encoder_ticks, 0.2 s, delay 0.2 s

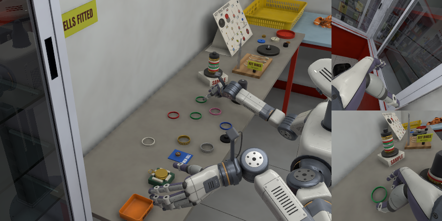R joints 31 33 -2 74 -3 -58 99, 707 -554 46, 75 5 -66, 8 -100 1, 48, tips 16 4 125, 15 90 126, 6 43 74, -10 40 66, -21 39 60. L joints 76 119 -38 142 -122 76 -34, 378 484 432, 95 -1 -32, -1 -100 0, 96, tips 15 12 123, 21 -106 124, 4 -106 125, -13 -107 122, -28 -104 102. Torso joints 669. Base. Camera 7 1139 1127, 41 -73 -54, -87 -49 -1
2406,2424,2029,2890,2011,1389,3177,48,16,4,125,15,90,126,6,43,74,-10,40,66,-21,39,60,2911,3405,1619,3665,655,2909,1662,96,15,12,123,21,-106,124,4,-106,125,-13,-107,122,-28,-104,102,669,0,0,2048

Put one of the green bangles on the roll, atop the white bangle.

2454,2393,2009,2785,1974,1451,3190,48,16,4,125,15,90,126,6,43,74,-10,40,66,-21,39,60,2911,3406,1620,3665,656,2909,1662,96,15,12,123,21,-106,124,4,-106,125,-13,-107,122,-28,-104,102,669,0,0,2048
